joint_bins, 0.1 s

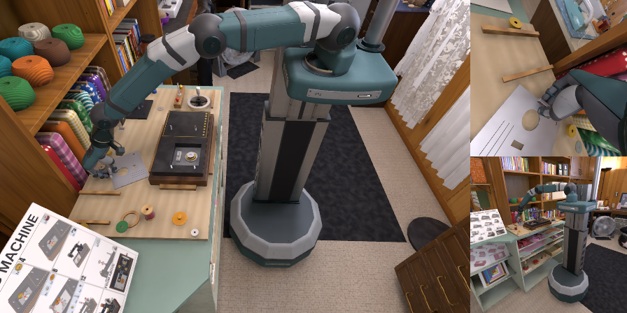R joints 75 82 46 27 -13, 259 -680 906, -19 16 -97, 41 -88 -23, 15, tips 15 32 125, 21 62 125, 4 62 125. Torso joints 838. Base. Camera 789 -262 1606, -66 1 -75, -2 100 2

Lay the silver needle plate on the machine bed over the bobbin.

128 128 128 128 128 25 128 133 128 128 125 128 128 123 128 128 128 128 128
